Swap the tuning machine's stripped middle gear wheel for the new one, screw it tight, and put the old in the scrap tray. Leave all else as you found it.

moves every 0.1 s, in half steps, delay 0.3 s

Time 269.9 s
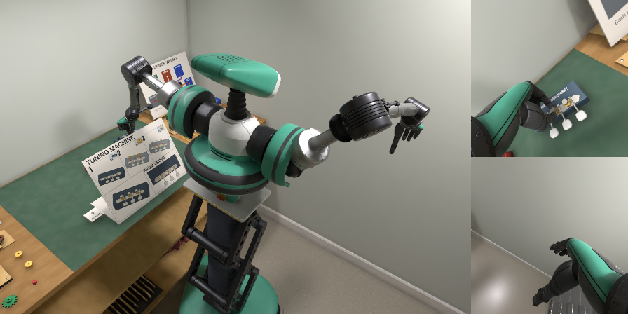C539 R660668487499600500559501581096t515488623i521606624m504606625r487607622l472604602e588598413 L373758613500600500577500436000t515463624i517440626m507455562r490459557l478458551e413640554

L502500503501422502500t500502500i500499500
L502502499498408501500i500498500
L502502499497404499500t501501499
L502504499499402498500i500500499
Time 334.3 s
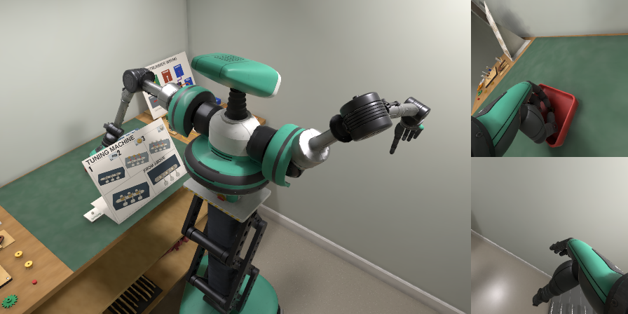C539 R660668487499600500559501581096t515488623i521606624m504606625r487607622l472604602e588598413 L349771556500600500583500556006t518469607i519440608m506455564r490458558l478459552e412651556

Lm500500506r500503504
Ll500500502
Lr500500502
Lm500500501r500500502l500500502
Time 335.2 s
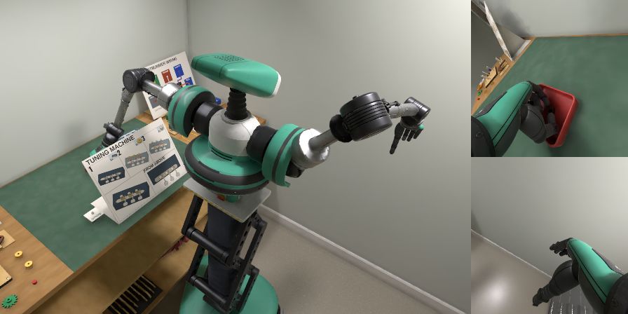C539 R660668487499600500559501581096t515488623i521606624m504606625r487607622l472604602e588598413 L349771556500600500583500556008t518470607i518436608m507457574r490461565l478460558e412650556

L503420505
L505416509
L509418516
L511422519
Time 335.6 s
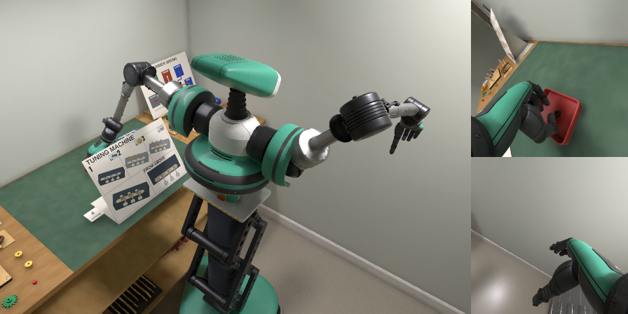C539 R660668487499600500559501581096t515488623i521606624m504606625r487607622l472604602e588598413 L349760556499600500583500555008t518470607i518436608m507457574r490460566l479461560e415639557

L512436521
L510450517e518464494
L507470512e512478497
L501486506
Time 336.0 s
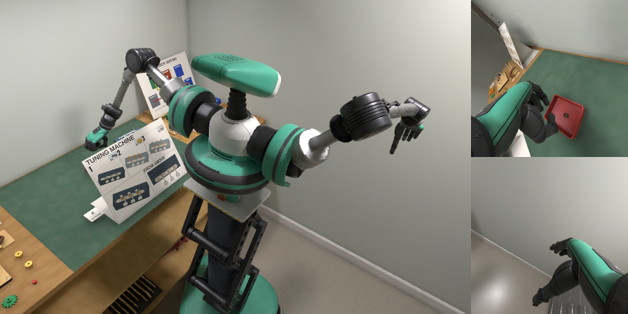C539 R660668487499600500559501581096t515488623i521606624m504606625r487607622l472604602e588598413 L351743560499600500583500555008t518470607i518436608m507457574r490460566l479461560e420626555

hold
hold
hold
hold
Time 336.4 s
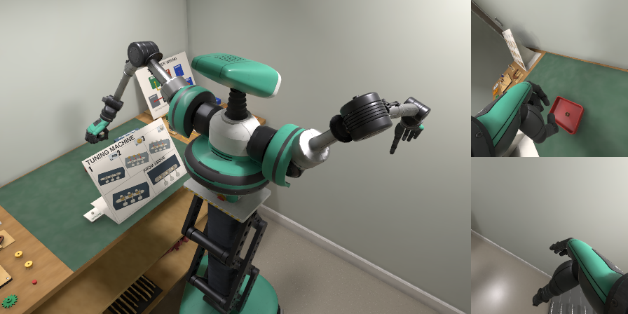C539 R660668487499600500559501581096t515488623i521606624m504606625r487607622l472604602e588598413 L352737562500600500583500556008t518470607i518436608m507457574r490460566l479461560e421623554

hold
hold
hold
hold
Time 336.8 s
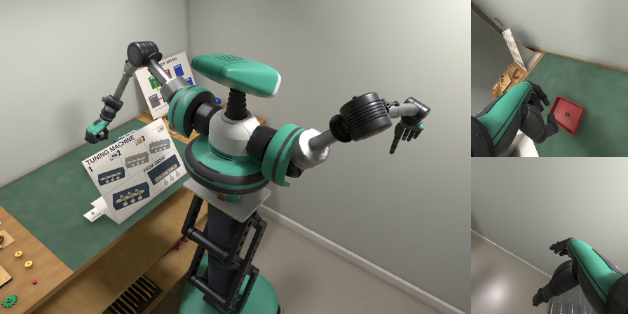C539 R660668487499600500559501581096t515488623i521606624m504606625r487607622l472604602e588598413 L352737562500600500583500556008t518470607i518436608m507457574r490460566l479461560e421623554

hold
hold
hold
hold
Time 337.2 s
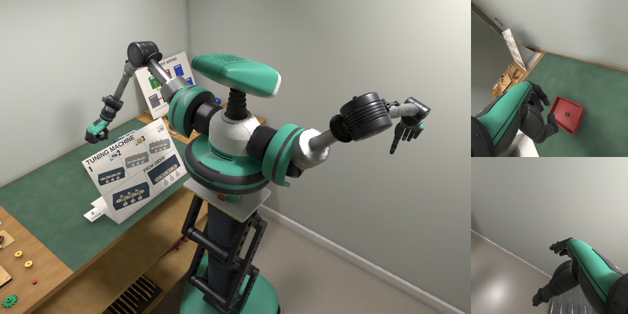C539 R660668487499600500559501581096t515488623i521606624m504606625r487607622l472604602e588598413 L352737562500600500583500556008t518470607i518436608m507457574r490460566l479461560e421623554

done
